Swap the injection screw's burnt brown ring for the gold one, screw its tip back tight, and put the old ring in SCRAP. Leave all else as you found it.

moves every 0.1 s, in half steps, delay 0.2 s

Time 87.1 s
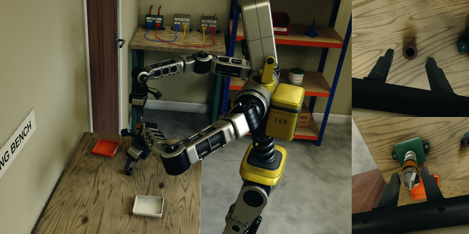C529 R468732644500600500498500400037e533671676 L463761600466592520550500586056e506696523

R500500500500394500500
R500500500500394500500
R500500500500394500500
R500500500500394500500
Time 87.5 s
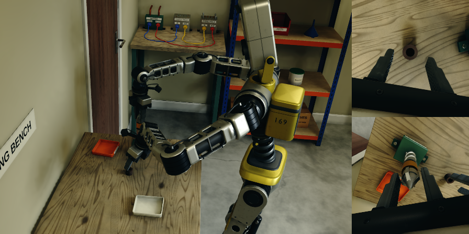C529 R468732644500600500569500427037e533672676 L463761600466592520550500586056e506696523

R500500500500394500500
R500500500500394500500
R500500500500396500500
R500500500500396500500
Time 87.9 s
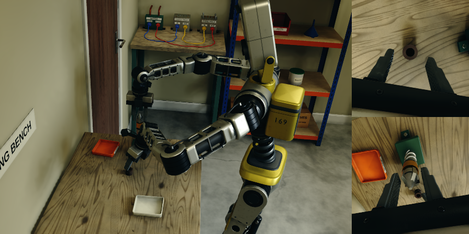C529 R468732644500600500600500498037e533673676 L463761600466592520550500586056e506696523

R500500500500394500500
R500500500500394500500
R500500500500394500500
R500500500500394500500
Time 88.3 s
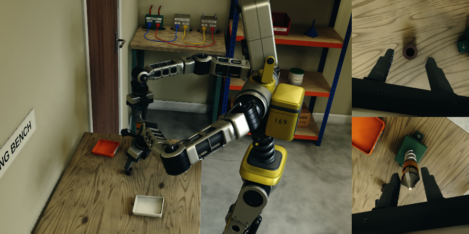C529 R468732644500600500573500569037e533674676 L463761600466592520550500586056e506696523

R500500500500412500500
R500500500500452500500
hold
R500500500500498500500
